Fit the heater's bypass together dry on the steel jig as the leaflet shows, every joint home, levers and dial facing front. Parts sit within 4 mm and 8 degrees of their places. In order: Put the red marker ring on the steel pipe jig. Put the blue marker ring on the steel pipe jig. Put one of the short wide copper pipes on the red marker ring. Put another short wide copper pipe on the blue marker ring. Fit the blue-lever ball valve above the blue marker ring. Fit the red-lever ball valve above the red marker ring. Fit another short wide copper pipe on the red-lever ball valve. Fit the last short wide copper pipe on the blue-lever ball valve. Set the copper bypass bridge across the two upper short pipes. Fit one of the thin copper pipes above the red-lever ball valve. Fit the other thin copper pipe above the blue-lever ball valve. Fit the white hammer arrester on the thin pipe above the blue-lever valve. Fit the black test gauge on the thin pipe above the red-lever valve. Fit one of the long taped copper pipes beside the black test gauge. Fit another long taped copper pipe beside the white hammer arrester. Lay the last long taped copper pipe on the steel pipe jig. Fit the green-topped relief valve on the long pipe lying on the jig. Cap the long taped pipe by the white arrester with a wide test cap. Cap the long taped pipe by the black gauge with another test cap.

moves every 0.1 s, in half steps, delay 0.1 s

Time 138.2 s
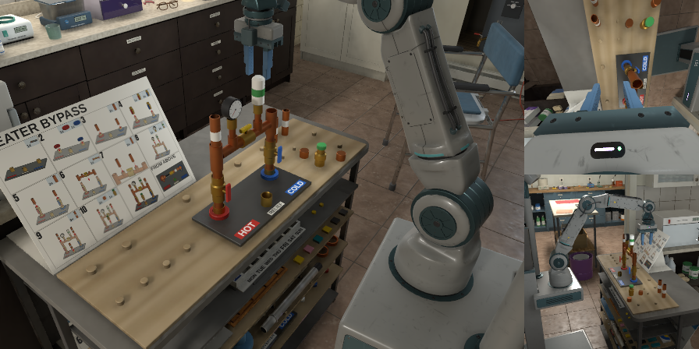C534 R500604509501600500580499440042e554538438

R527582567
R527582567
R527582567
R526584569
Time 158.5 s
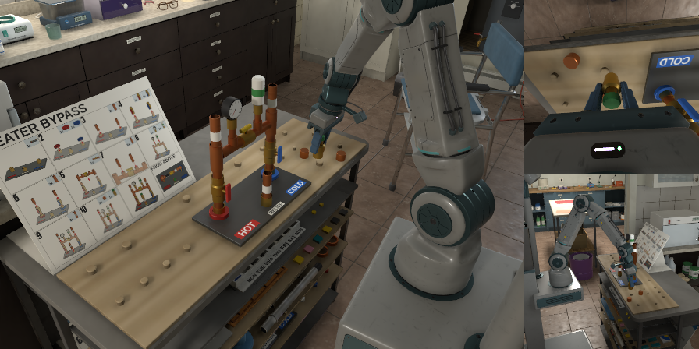C534 R540651505487599510440500420032e564533436

R447432433
R447432433
R446434431
R446436431
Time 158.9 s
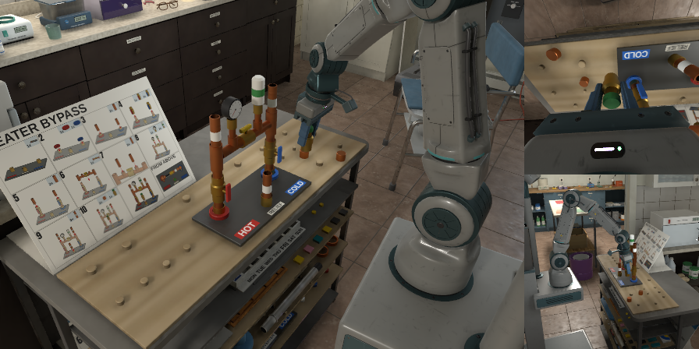C534 R528637491487599511440501420032e570528421

R447452433
R447470433
R442490427
R437498420
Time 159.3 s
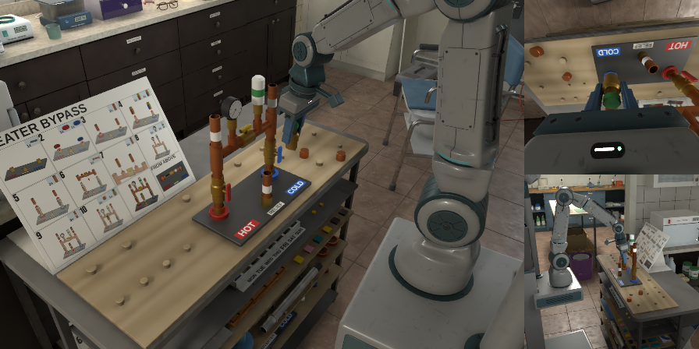C534 R517630476487599511440501420032e575526415

R440504423
R449506434
R465514458
R480518478
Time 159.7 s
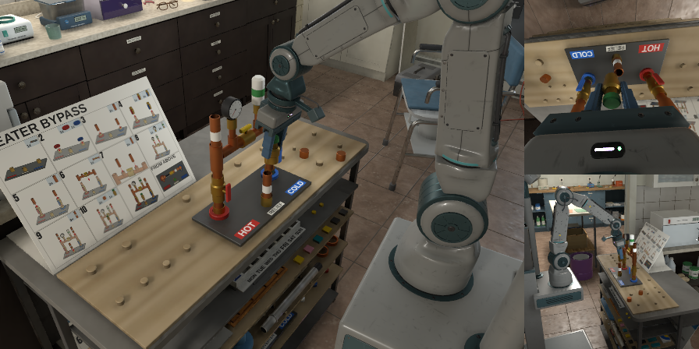C534 R506632463487599511440501420032e574526413

R493514492
R498506496
hold
hold
